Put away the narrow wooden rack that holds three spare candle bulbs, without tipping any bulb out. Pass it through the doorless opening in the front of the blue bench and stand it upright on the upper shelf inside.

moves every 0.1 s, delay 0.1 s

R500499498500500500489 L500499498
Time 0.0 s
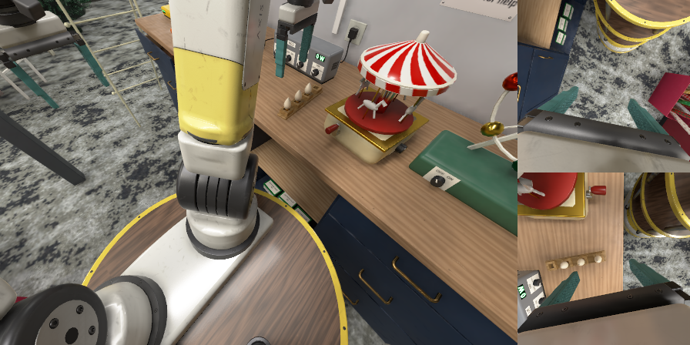C556 R522578397500600500436500423110e496482318 L387575356500600500436500423110e405490272

R503501503498500498500
R507505510495501494471
R510509516491501490500 L500500499
R513512521488501487460
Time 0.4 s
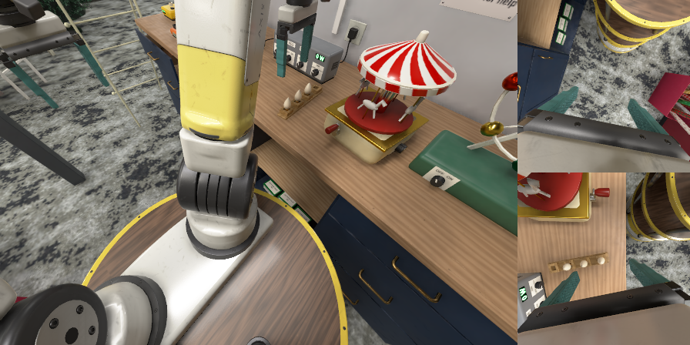C556 R525580402508599492436499423092e496485327 L387575356500600500436500423110e405490272

R516514523487501486472
R516515523488501486479
R515515523488501485500
R515516523487501485500
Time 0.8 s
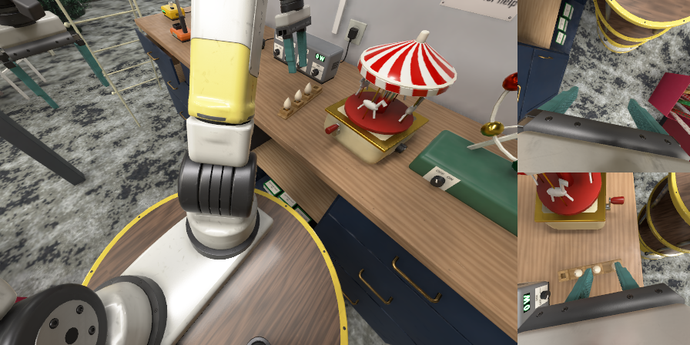C556 R532587413529592473434499425050e494496349 L387575356500600500436500423110e405490271

R515518524488500486500
R515519523488500486500
R515520523488501485500
R515521524488501485500
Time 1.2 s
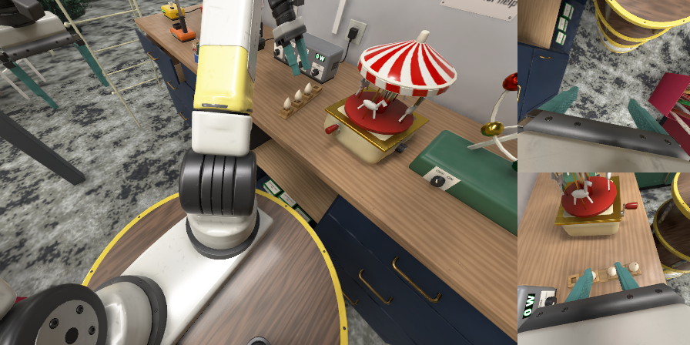C556 R538596424547576456433499426050e490517371 L387575356500600500436500423110e406490271

R512518520490500487500
R509514514492500490500
R506508508495500494500
R504504504498499497500
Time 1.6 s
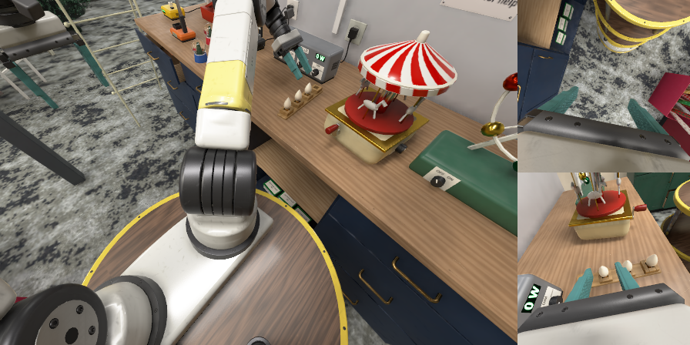C556 R542602431557563447432500427050e488534382 L387575356500600500436500423110e406490271

R501501501
R500500499500500499500
hold
hold
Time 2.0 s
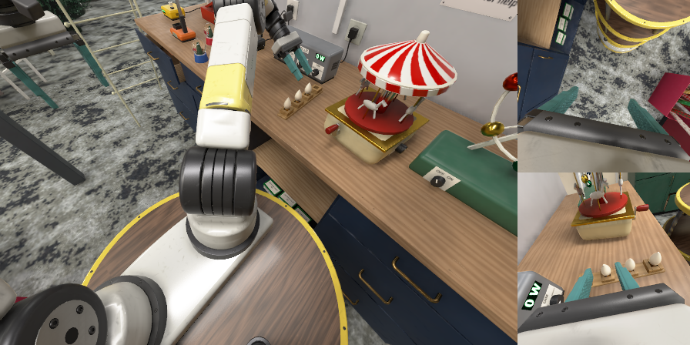C556 R542603432559561446432500426050e488539384 L387575356500600500436500423110e406490271

hold
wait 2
R501498497
hold
hold
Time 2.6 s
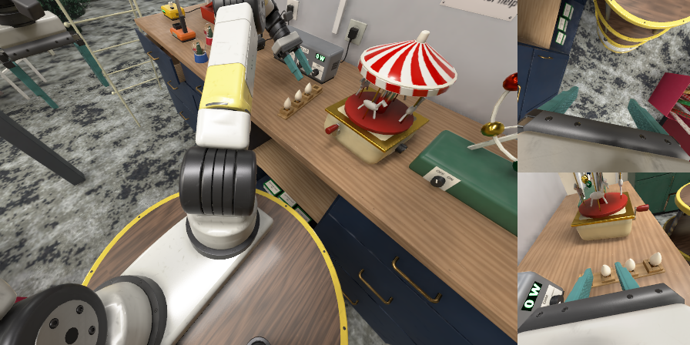C556 R543603432559561446432500426050e488538384 L387575356500600500436500423110e406490271

hold
R503506495
R506515491
R509522488
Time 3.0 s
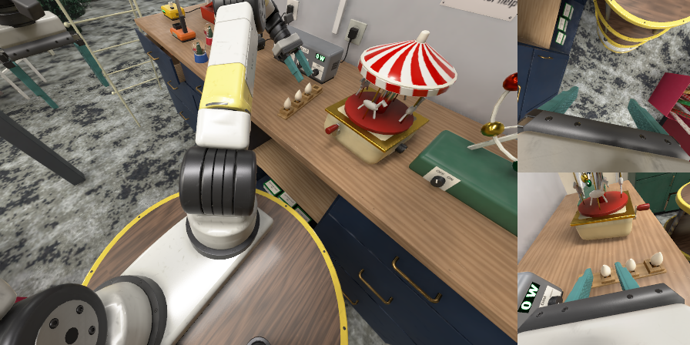C556 R544606430559561446432500426050e488538384 L387575356500600500436500423110e406490271

R511526487
R510524489
R508520491
R506514493
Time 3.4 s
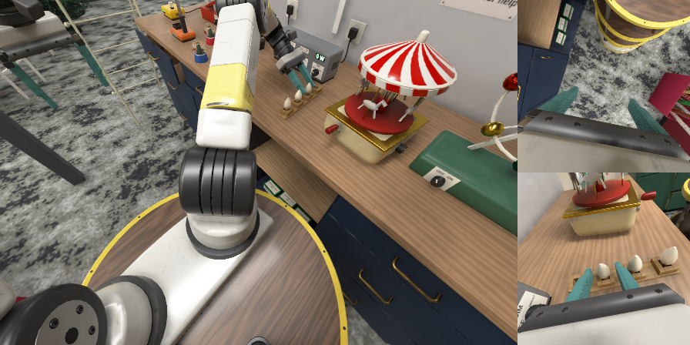C556 R548617426559561446432500426050e490539384 L387575356500600500436500423110e405490271

R504508495
R501503497
R500500498
hold
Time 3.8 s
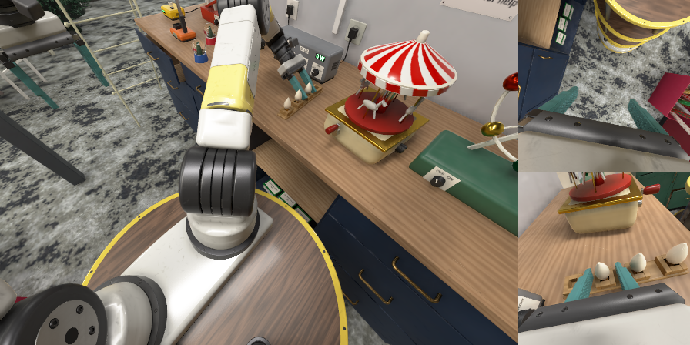C556 R549620425559561446432500426050e490540384 L387575356500600500436500423110e405490271

R500499499500500500478
hold
hold
hold
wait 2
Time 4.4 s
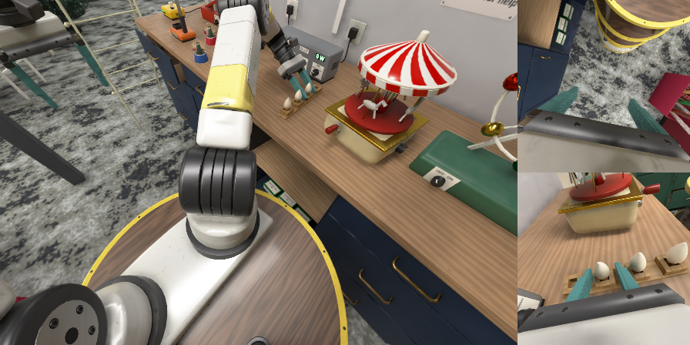C556 R549620425559561446432500426050e490540385 L387575356500600500436500423110e406490271

hold
hold
R500497498
R500493498
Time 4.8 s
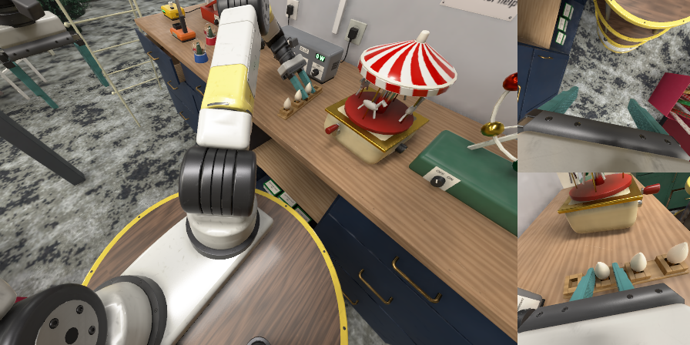C556 R549620425559561446432500426039e490540384 L387575356500600500436500423110e405490271

R500487499
R500483499
R500482499
R500485498
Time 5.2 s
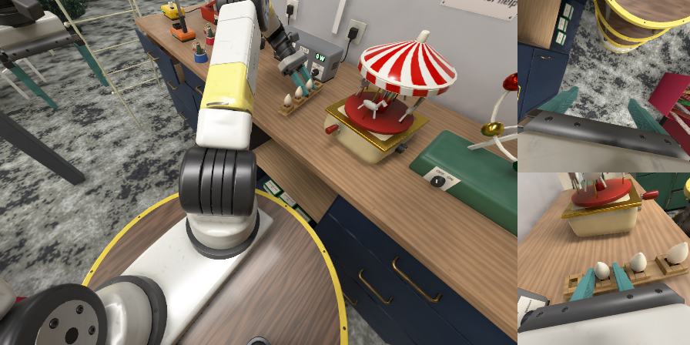C556 R549615425559561447432501426039e490537383 L387575356500600500436500423110e405490271

R500491498
hold
R500497499499500501500
hold
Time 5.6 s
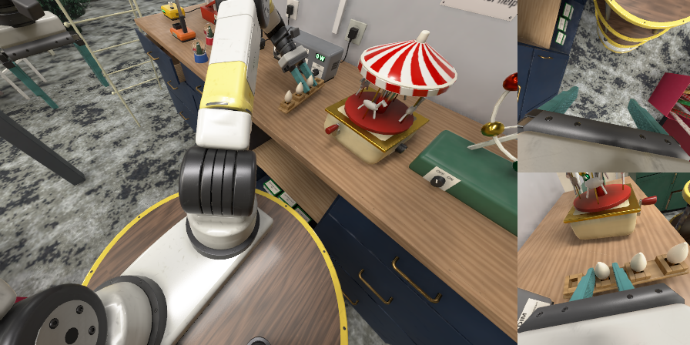C556 R549612425559561446432500426039e490536383 L387575356500600500436500423110e405490271

hold
R492498495500499500500
R483497491500498500500
R474495487500495500500
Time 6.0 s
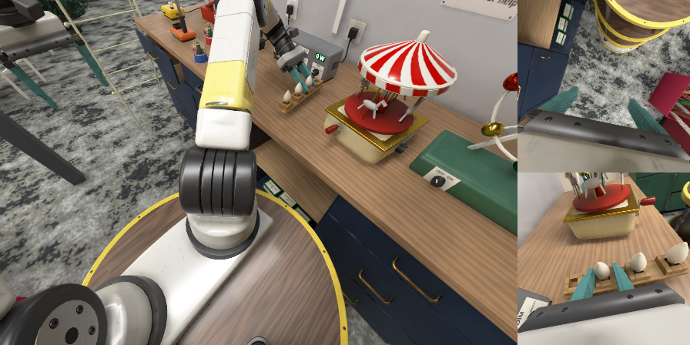C556 R546612424560561448434500425039e488532381 L387575356500600500436500423110e405490271

R467494484499491500500
R465494485499486501500
R468495487499483501500
R472495489500482501500
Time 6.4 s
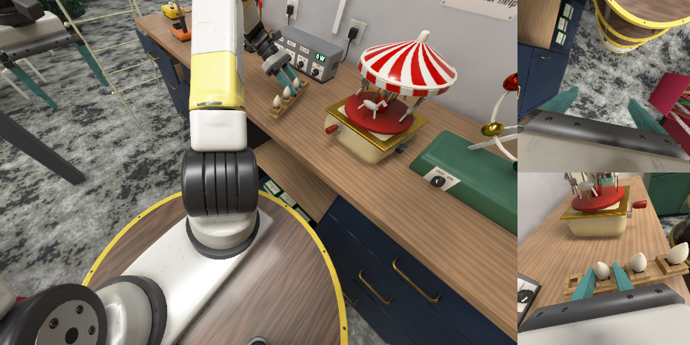C556 R532610418569561461450500413039e478518372 L387575356500600500436500423110e406490271

R474495490499482501500
R474495490499482500500
R474496490499482500500
R474496490499482501500
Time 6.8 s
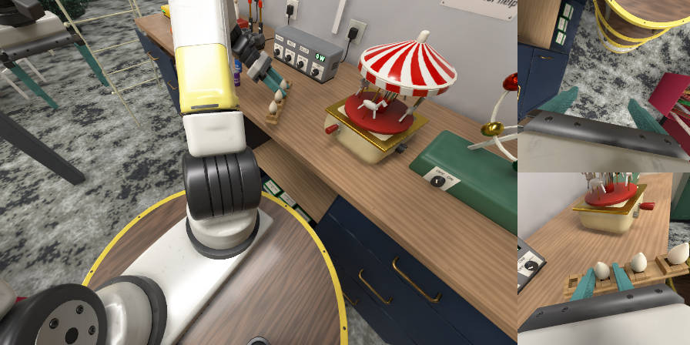C556 R520609414577561482477500403039e472507362 L387575356500600500436500423110e406490271

R474495490499482501500e495482479
R474495490499482500500e496484480
R474495491499482500500
R473496491500482500500
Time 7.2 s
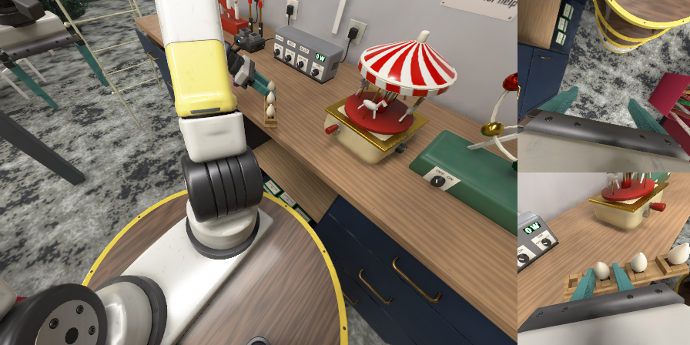C556 R510608411579561502503500400039e470500355 L387575356500600500436500423110e406490271

R472496490500482500500
R472496490499482500500
R473496490499482500500
R472496490499482500500
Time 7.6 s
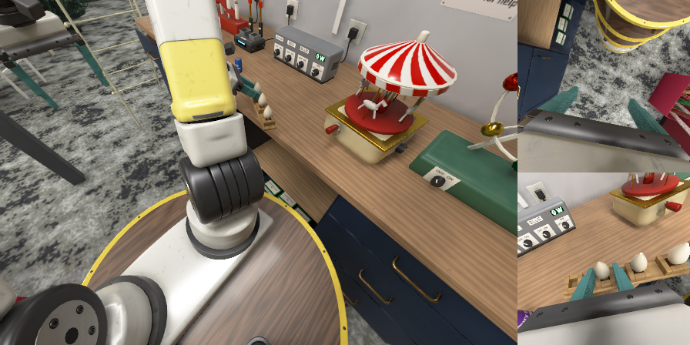C556 R498607407575561525531500405039e469494345 L387575356500600500436500423110e406490271

R471497489499482499500
R470502488500483499500
R470508487500485500500
R474519486499488500500
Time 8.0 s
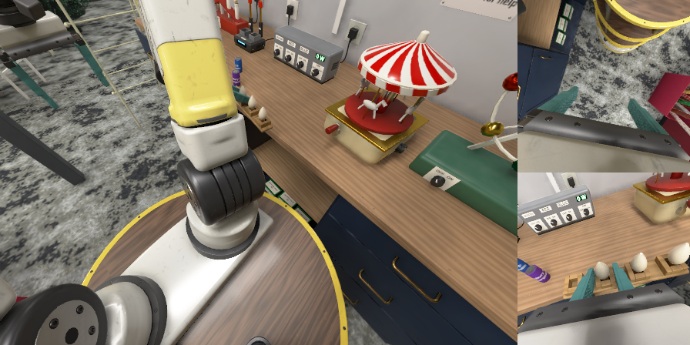C556 R485608403566561544556500417039e468490338 L387575356500600500436500423110e406490272

R480530486499492500500
R489541488500496499500
R496548490
R501551492
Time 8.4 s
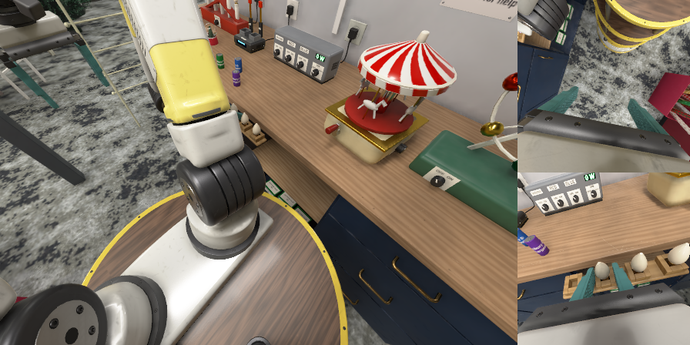C556 R478627397561560551564500423039e454500349 L387575356500600500436500423110e406490272

R504552493499500500500
R505552493e474549536
R505552492e477552534
R505551493
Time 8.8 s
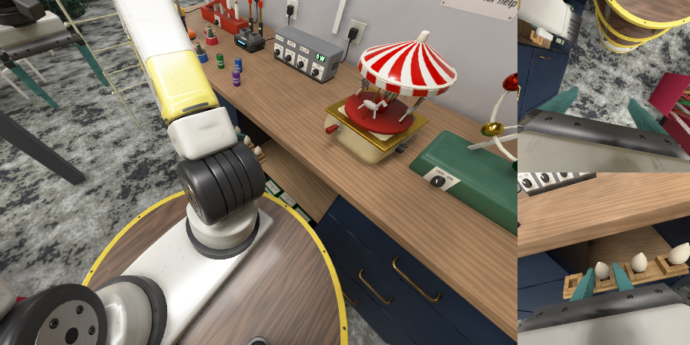C556 R479648395561561551564500423039e444516361 L387575356500600500436500423110e406490271

R506551494
R509551496
R512550499
R517547503
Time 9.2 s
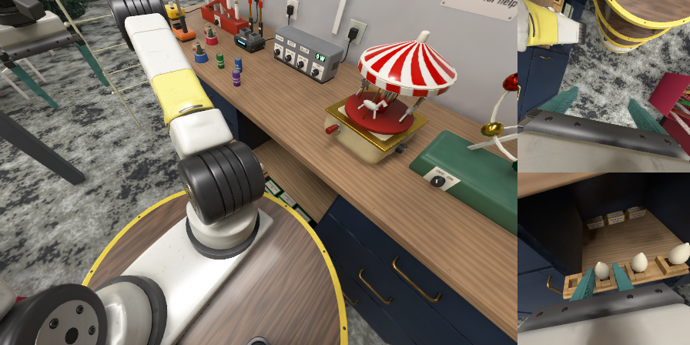C556 R483672394561561551564500423039e436541372 L387575356500600500436500423110e406490271

R522544507
R526540511
R530535515
R534530519
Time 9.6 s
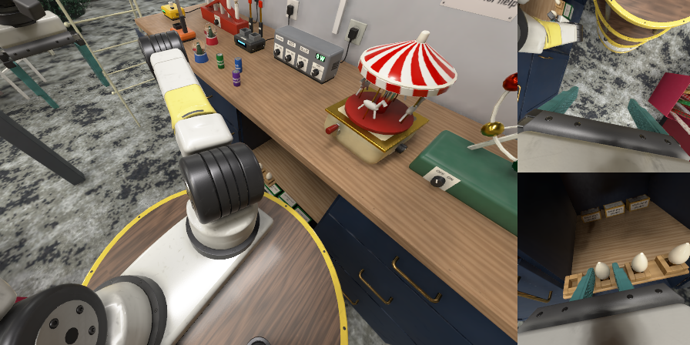C556 R495694400561561551564500423039e440567382 L387575356500600500436500423110e406490271

R537525522
R539521524
R538518525
R534518522
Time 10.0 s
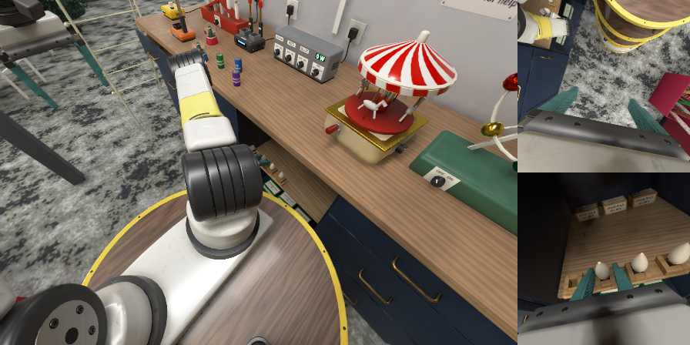C556 R509704409561561551564500423039e449576386 L387575356500600500436500423110e406490271

R529518518
R520519512
R512519507
R505518503
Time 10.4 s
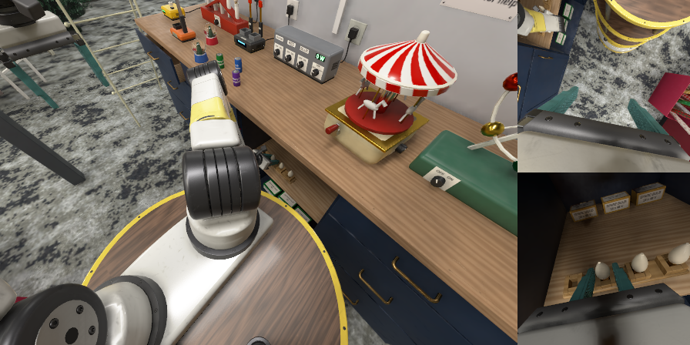C556 R520713417561561551564500423039e459585389 L387575356500600500436500423110e406490271

R502514500
R499508499
R499504499
hold
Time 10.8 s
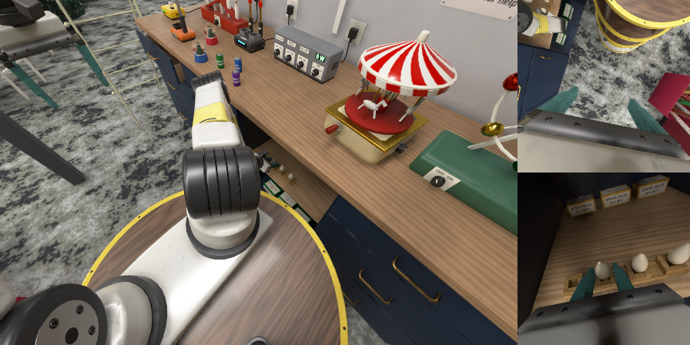C556 R521720418561561551564500423039e460593388 L387575356500600500436500423110e406490271

hold
R500500498500499500510
R500499498500499500511
R500499499500500500500
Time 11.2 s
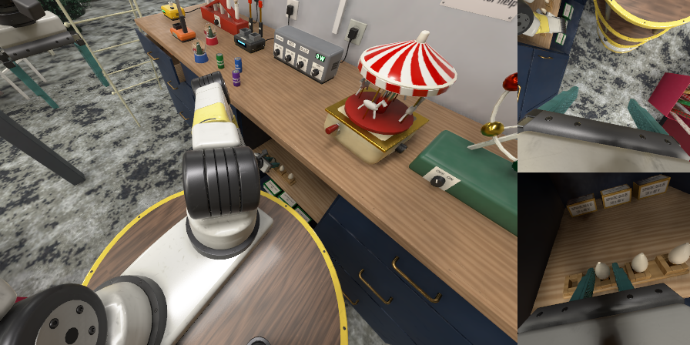C556 R521720418560561551565500424039e461593388 L387575356500600500436500423110e406490271

hold
hold
R499498498
R497494497
